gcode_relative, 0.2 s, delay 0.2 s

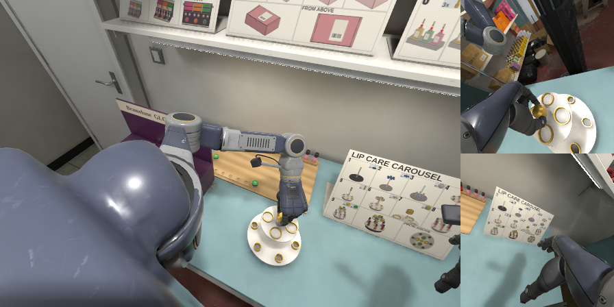R 480 -116 376, 0 0 -100, 100 0 0, 96, tips 15 -12 123, 21 106 124, 4 106 125, -13 107 122, -28 104 102. L 399 188 198, 0 0 -100, 59 80 0, 13, tips 16 -28 124, 16 -66 125, 7 -45 63, -10 -43 56, -22 -42 51. Base. Head 51 46. Camera 85 64 789, 44 54 -72, 77 -63 0

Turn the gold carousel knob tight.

T2 G91 G1 X0.0 Y0.0 Z0.0 A-0.3 B0.2 C-21.1 S0.0
